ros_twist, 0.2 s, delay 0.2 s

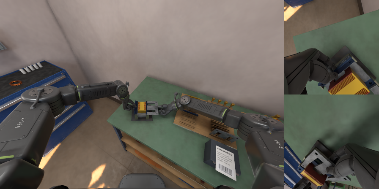R 529 -94 916, 5 100 3, 4 2 -100, 0, tips 11 33 104, 19 46 105, 5 45 105, -9 36 47, -19 35 43. L 533 52 924, -2 -76 -65, 0 -65 76, 1, tips 12 -32 104, 19 -45 105, 5 -46 105, -8 -36 47, -18 -35 43. Base. Head 0 46. Camera 136 -1 1461, 69 0 -72, 0 -100 0

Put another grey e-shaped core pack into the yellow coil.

right_twist: {linear: {x: 0.003, y: 0.020, z: -0.001}, angular: {x: 0.04, y: -0.04, z: 0.12}}
right_gripper: {position: 0.000}
right_thumb: {thumb_x: 0.000, thumb_y: 0.000, thumb_z: 0.000}
right_index: {index_x: 0.000, index_y: 0.000, index_z: 0.000}
right_middle: {middle_x: 0.000, middle_y: 0.000, middle_z: 0.000}
right_ring: {ring_x: 0.000, ring_y: 0.000, ring_z: 0.000}
right_little: {little_x: 0.000, little_y: 0.000, little_z: 0.000}
left_twist: {linear: {x: -0.005, y: -0.005, z: 0.001}, angular: {x: 0.00, y: 0.02, z: 0.02}}
left_gripper: {position: 0.000}
left_thumb: {thumb_x: 0.000, thumb_y: 0.000, thumb_z: 0.000}
left_index: {index_x: 0.000, index_y: 0.000, index_z: 0.000}
left_middle: {middle_x: 0.000, middle_y: 0.000, middle_z: 0.000}
left_ring: {ring_x: 0.000, ring_y: 0.000, ring_z: 0.000}
left_little: {little_x: 0.000, little_y: 0.000, little_z: 0.000}
cmd_vel: {linear: {x: 0.000, y: 0.000}, angular: {z: 0.00}}
head: {pan: 0.00, tilt: 0.00}
